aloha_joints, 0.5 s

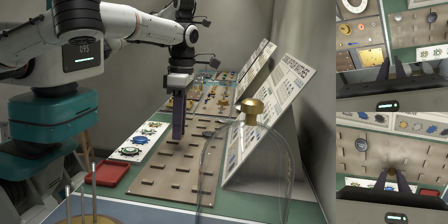R joints 110 17 -104 89 -71 83 -116, 460 -41 45, 0 -1 -100, 8 -100 1, 32. L joints 124 64 -98 115 113 -104 57, 370 292 143, 0 0 -100, 8 -100 0, 19. Torso joints 268. Base. Camera 675 -837 332, -29 92 -27, 95 31 4
[2.171, 1.110, -1.710, 1.999, 1.978, -1.820, 1.002, 0.15, 1.926, 0.290, -1.816, 1.559, -1.231, 1.449, -2.017, 0.25, 0.268, 0.000, 0.000, 0.000]

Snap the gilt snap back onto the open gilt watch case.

[2.170, 1.111, -1.710, 2.000, 1.978, -1.819, 1.002, 0.15, 1.944, 0.077, -1.753, 1.623, -1.200, 1.412, -1.742, 0.18, 0.268, 0.000, 0.000, 0.000]
